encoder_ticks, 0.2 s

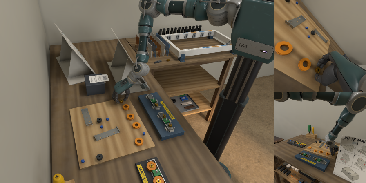R joints 44 84 -104 103 1 -42 110, 333 -491 27, -8 -13 -99, 87 -50 0, 26, tips 15 26 124, 24 67 126, 7 67 126, -10 40 66, -22 39 59. Torso joints 883. Base. Camera 968 119 754, -63 -49 -60, -64 77 4
2554,3008,865,3214,2063,1571,3304,26,15,26,124,24,67,126,7,67,126,-10,40,66,-22,39,59,883,0,0,2048

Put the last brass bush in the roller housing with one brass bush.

2551,3004,865,3212,2059,1570,3308,25,15,26,124,24,67,126,7,66,126,-10,40,66,-21,39,59,883,0,0,2048
